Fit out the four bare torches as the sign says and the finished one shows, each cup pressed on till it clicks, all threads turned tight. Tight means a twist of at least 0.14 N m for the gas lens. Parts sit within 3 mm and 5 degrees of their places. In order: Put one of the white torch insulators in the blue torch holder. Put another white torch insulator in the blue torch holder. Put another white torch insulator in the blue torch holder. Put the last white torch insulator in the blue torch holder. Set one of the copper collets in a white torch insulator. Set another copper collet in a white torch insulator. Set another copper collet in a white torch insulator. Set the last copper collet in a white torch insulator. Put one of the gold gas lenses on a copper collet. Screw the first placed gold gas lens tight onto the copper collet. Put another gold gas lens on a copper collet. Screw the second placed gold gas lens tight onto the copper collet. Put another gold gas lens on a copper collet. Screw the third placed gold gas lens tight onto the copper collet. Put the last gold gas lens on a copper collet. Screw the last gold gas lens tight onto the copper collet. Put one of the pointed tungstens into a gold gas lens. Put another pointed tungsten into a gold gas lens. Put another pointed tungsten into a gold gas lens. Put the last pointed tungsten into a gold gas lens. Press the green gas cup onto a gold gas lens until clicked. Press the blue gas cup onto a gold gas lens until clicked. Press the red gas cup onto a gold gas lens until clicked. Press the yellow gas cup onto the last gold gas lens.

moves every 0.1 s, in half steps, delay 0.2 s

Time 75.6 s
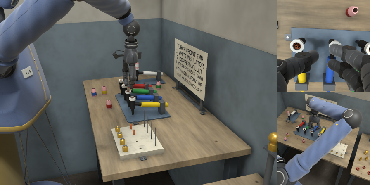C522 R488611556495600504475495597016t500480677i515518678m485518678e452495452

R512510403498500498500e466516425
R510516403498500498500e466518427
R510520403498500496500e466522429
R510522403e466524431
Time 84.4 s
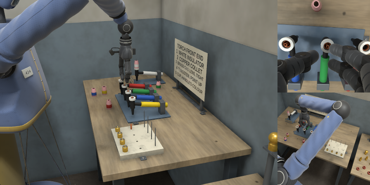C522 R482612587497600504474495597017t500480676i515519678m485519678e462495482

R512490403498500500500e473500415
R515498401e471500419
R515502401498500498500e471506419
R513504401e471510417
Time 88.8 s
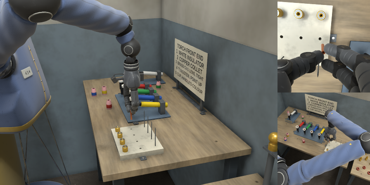C522 R491618517500600503474497597000t500489676i515509678m485507677e439502424

R481454601t500503499i500496499e524462572
R481460605t500502499e528470575
R481466607e532480575
R481472607e532484577
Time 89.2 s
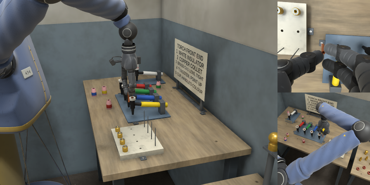C522 R488608538500600502474498597000t500489676i515509678m485508678e444493440

R481478609e531486579
R481480609e529488583
R480482611e529490585
R481484609e527494587
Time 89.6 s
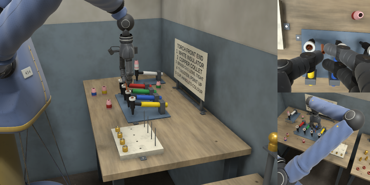C522 R485603561500600502474498597000t500488676i515509679m485508678e450488458

R478488611e525496588
R478490611e522498590
R480492611e520500592
R481496609e518504592
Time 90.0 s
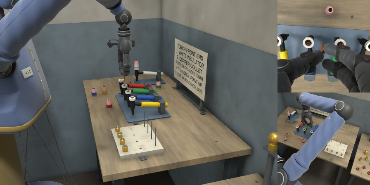C522 R481601584500600502474498597000t500488676i515509678m485508678e455486479

R481502607e516508592
R481504599
R486508575
R490512547
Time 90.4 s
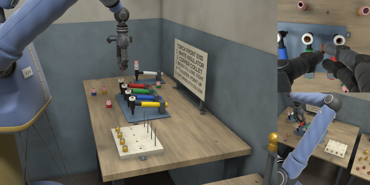C522 R477601607499600502474498597000t500488676i515509678m485508678e458486500

R494508520502500498500
R497502506
hold
hold
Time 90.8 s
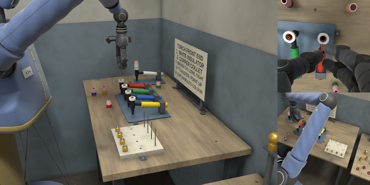C522 R476603613500600503474497597000t500488676i515509679m485508678e460488505

R494516501500500502500
R490536503499500506500
R492544503e522530504
R496542502502500504500e518526502
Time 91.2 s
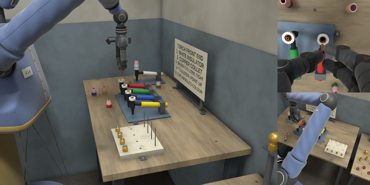C522 R475607613498600503474497597000t500488676i515509679m485508678e462491505

R496534502e516522501
R496528502e514522503
R496524502
R498522502
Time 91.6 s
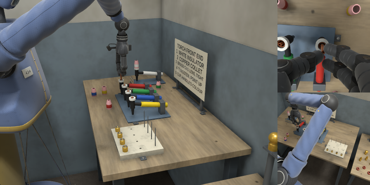C522 R475614613496600504474496596000t500488676i515509678m485508678e464494505

R500512502
hold
hold
hold
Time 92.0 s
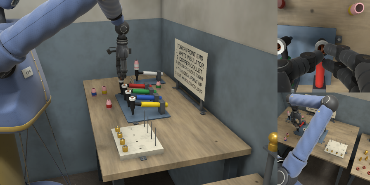C522 R475618613496600504474495596000t500488676i515509678m485508678e466497506

Rt500501500i500498499
Rt500501500i500499500
Rt500498500i500502500m500502500
Rt500497500i500503500m500503500
Rt500496500i500504500m500505500
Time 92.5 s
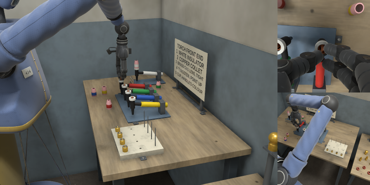C522 R475618613496600504474495596000t500488677i515510679m485508678e466497506

Rt500493500i500509500m500508500
Rt500495500i500507500m500508501
hold
hold
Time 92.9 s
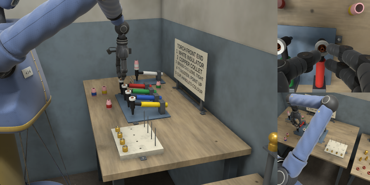C522 R475618613496600504474495596012t500481677i515517679m485515678e466497506

hold
R498492500t500493500i500506499m500507500
R498478498
R500468482498498500500
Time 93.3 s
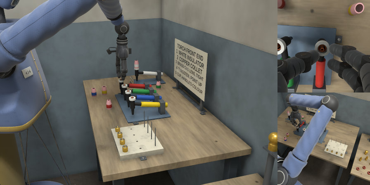C522 R475618613496600504474495596015t500480677i515519679m485518678e466497506

R502468452498494500500t500498500
R505474422500486498500e484480424
R509482400502476498500e480480406
R507490390500468498500e476482402
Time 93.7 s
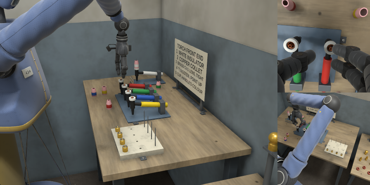C522 R476612603497600503469496595028t500474677i515524678m485525678e463493496

R508494388498464500500e474488403
R507498390498464500500e472492405
R509500392498464498500e470494405
R507502390498466498500e468496407
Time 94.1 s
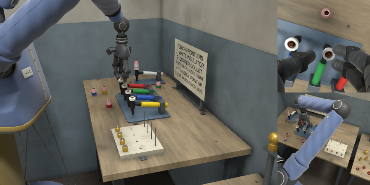C522 R478611579497600503446496584028t500474677i515524678m485525678e457489474

R507502390498466498500e466498409
R507504390498464498500e464502411
R507506390498464500500e461504412
R509508390498466500500e459508414
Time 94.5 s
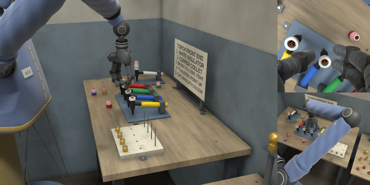C522 R479612555498600503426497567028t500474677i515524678m485525678e449489454

R509508392498466498500e457510416
R507508392498464498500e455512418
R507508390498464498500e453514420
R507510390498466498500e453518422
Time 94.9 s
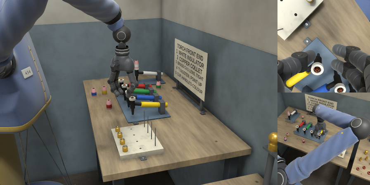C522 R481614531499600502411498546028t500474677i515524678m485525678e439491435

R507514390498466500500e452522426
R507514392498464500500e452522430
R509514392496464498500e452524432
R509516392496464498500e453528434
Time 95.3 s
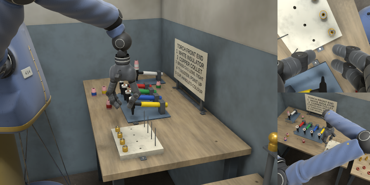C522 R483617506499600502402498521028t500474677i515524678m485525678e427495418

R507520392498466498500e451530438
R509524396498470498500e455538438
R507528400498480498500e466566431
R505530420496488500500e477564442
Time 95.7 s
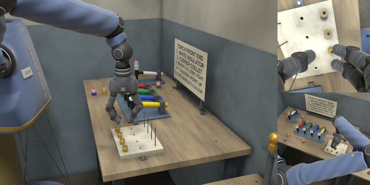C522 R485622483500600502400500496028t500474677i515524678m485525678e416501404

R505530446
R502520476
R498508496
R498500502
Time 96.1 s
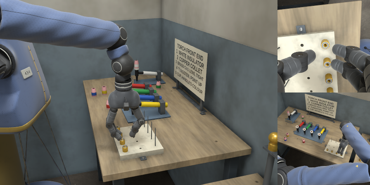C522 R486629470500600501400500491028t500474677i515524678m485525678e413511396

hold
hold
R500510502
R500526502
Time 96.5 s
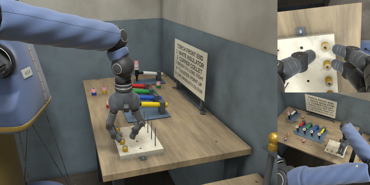C522 R486629470500600500400500491028t500474677i515524678m485525678e413511396

R500536500
R500538500t500504500i500497500m500495500
R498534502t500505500i500496500m500494500
R498524502t500505500e505530486
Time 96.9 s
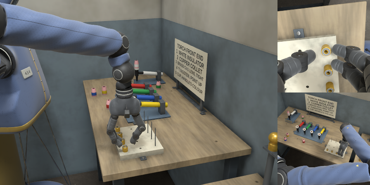C522 R487636469499600500400499491027t500474677i515524678m485524678e416515396

R498512502t500505500i500496500m500494500
R498502502500500498500t500505500i500496500m500494500
Rt500505500i500496500m500494500
Rt500505500i500496500m500499499
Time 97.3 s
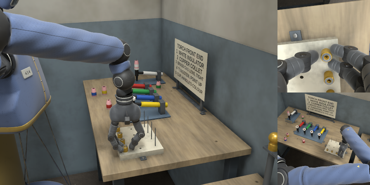C522 R487640469500600500400500491015t500481677i515519678m485517679e417518395

Rt500501500i500496500
Rt500503499i500499500m500496499
Rt500508497i500495498m500491498
Rt500510496i500493497m500489497
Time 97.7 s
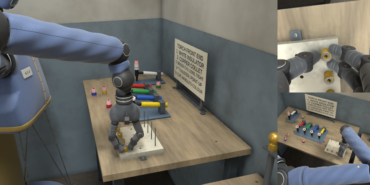C522 R487640469500600500400500491011t500483677i515517678m485517678e417518395

Rt500510496
Rt500510496i500492497
Rt500510496
Rt500511496m500491497
